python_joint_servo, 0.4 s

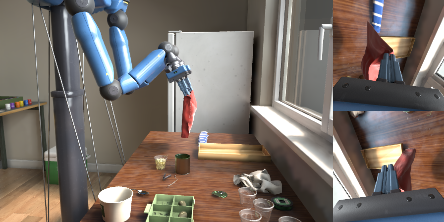R joints -36 12 118 -16 -108 -62, 484 7 1079, 43 0 -90, -90 0 -43, 2. L joints -1 2 131 -1 -107 -90, 484 212 1079, 44 0 -90, 90 0 44, 1. Torso joints 787. Base. Camera 619 -1282 1215, -17 97 -17, 98 17 0
right.servo_j([-0.630, 0.213, 2.057, -0.275, -1.888, -1.075])
right.gripper.move(0.002)
left.servo_j([-0.015, 0.030, 2.291, -0.011, -1.861, -1.565])
left.gripper.move(0.001)
torso.move(0.787)
base.move(0.000, 0.000, 0.000)

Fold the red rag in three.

right.servo_j([-0.625, 0.211, 2.047, -0.272, -1.875, -1.076])
left.servo_j([-0.013, 0.027, 2.281, -0.010, -1.848, -1.566])
